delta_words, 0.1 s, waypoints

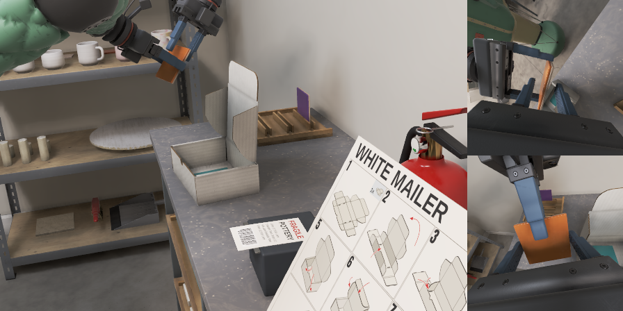R -170 292 1417, 67 62 40, 51 0 -86, 90. L -148 270 1430, -53 79 -32, 68 62 40, 40. Base. Camera 1331, -3 36 93, 100 7 0

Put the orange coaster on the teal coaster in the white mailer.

R left 1 near 4 tipaway 0 close 10 L right 26 up 29 away 15 tipaway 0
